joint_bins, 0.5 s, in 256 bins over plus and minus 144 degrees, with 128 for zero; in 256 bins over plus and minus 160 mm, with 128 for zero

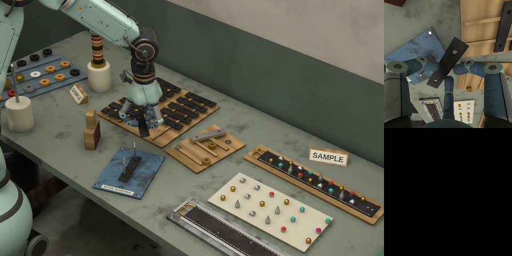R joints 38 8 113 9 51 -5, 322 -246 97, 0 1 -100, 79 -62 0, 25, tips 0 -26 133, 14 10 131, -14 10 130. Torso joints 147. Base. Camera -756 -1235 1133, 65 49 -58, 62 -78 2

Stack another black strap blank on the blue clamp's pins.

136 125 133 130 127 138 18 128 128 128 128 128 128 128 128 128 128 128 128 128
